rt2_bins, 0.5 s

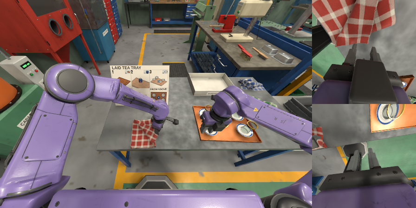R 350 -237 996, 0 0 -100, 2 -100 0, 27. L 425 -18 850, 0 0 -100, 89 -45 0, 43. Base. Head 0 50. Camera 127 0 1451, 64 0 -77, 0 -100 0

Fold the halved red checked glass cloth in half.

0 128 128 128 128 128 128 183 128 127 105 128 128 137 139 128 128 128 128 128
